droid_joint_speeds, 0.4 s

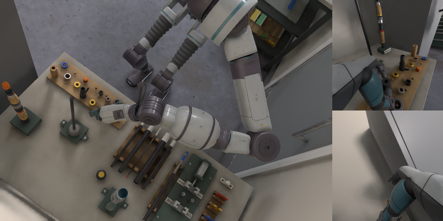R joints 99 57 -11 142 -119 87 -74, 586 -191 1286, 54 72 -43, 84 -48 25, 119, tips 21 -14 152, 30 130 154, 6 130 155. L joints 85 60 -65 132 58 -50 53, 573 58 766, -17 -41 -90, -90 44 -3, 21, tips 24 -30 133, 25 -87 135, 8 -54 93. Torso joints 290. Camera 930 294 1957, -41 -4 -91, -62 74 25

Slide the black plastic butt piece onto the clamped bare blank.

[0.00, 0.00, 0.00, 0.00, 0.00, 0.00, 0.00, 0.00, 0.000, 0.000, 0.000, 0.000, 0.000, 0.000, 0.000, 0.000, 0.000, 0.00, 0.01, 0.00, 0.01, 0.00, 0.00, 0.00, 0.90, 0.000, -0.006, 0.000, 0.003, 0.017, 0.000, 0.000, 0.000, 0.000, 0.000]
